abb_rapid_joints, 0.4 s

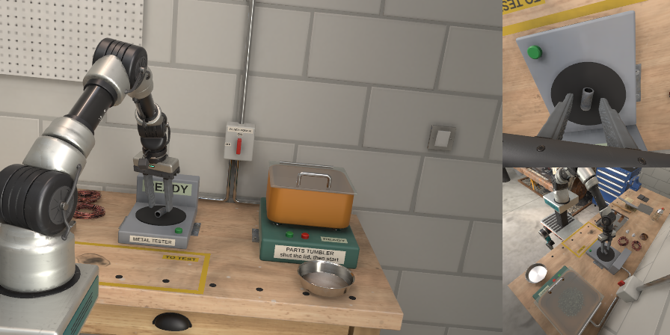R joints 18 47 11 84 -18 36 22, 655 -129 83, 25 -9 -96, 34 94 0, 48. Torso joints 273. Camera -882 -362 695, 96 -2 -29, 1 -100 10
MoveAbsJ [17.9,47.1,11.3,83.7,-18.1,35.8,22.2], vmax, fine, tool0;
g_MoveTo 48.4;
Set_torso [272.9];

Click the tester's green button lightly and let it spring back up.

MoveAbsJ [27.2,38.4,13.6,96.2,-17.2,32.2,15.8], vmax, fine, tool0;
g_MoveTo 2.6;
